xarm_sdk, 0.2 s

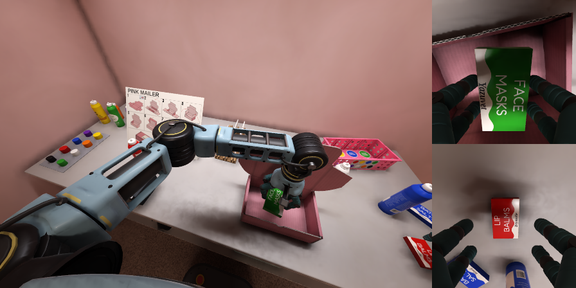R 393 -578 90, 0 0 -100, -7 100 0, 70, tips 19 -43 131, 19 43 131, -19 43 131, -19 -43 131. L 398 -108 107, -1 1 -100, 21 98 1, 54, tips 19 34 131, 19 -36 131, -19 -35 131, -19 35 131. Base. Head 17 45. Camera 131 20 572, 68 21 -71, 29 -96 0
right.set_servo_cartesian([393.2, -578.1, 89.6, -179.9, 0.1, -175.9])
right.set_gripper_position(532)
right.move_thumb(18.6, -43.2, 131.3)
right.move_index(18.6, 42.9, 131.3)
right.move_middle(-18.6, 43.0, 130.9)
right.move_ring(-18.6, -42.9, 131.4)
left.set_servo_cartesian([398.5, -107.8, 107.5, 179.3, -0.8, 167.6])
left.set_gripper_position(410)
left.move_thumb(18.6, 34.5, 130.9)
left.move_index(18.6, -35.6, 131.4)
left.move_middle(-18.6, -35.4, 131.2)
left.move_ring(-18.6, 35.0, 131.3)
base.move(0.0, 0.0, 0.0)
head.move(17.1, 44.8)

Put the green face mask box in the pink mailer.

right.set_servo_cartesian([393.3, -577.9, 89.6, -180.0, 0.1, -175.9])
right.set_gripper_position(531)
right.move_thumb(18.6, -43.2, 130.8)
right.move_index(18.6, 42.9, 130.6)
right.move_middle(-18.6, 43.1, 130.6)
right.move_ring(-18.6, -43.2, 131.4)
left.set_servo_cartesian([404.8, -129.6, 59.6, 179.8, -0.2, 167.9])
left.set_gripper_position(296)
left.move_thumb(18.6, 30.3, 130.6)
left.move_index(18.6, -28.9, 130.9)
left.move_middle(-18.6, -29.7, 130.9)
left.move_ring(-18.6, 29.8, 130.9)
base.move(-0.1, -0.1, 0.0)
head.move(17.0, 44.8)
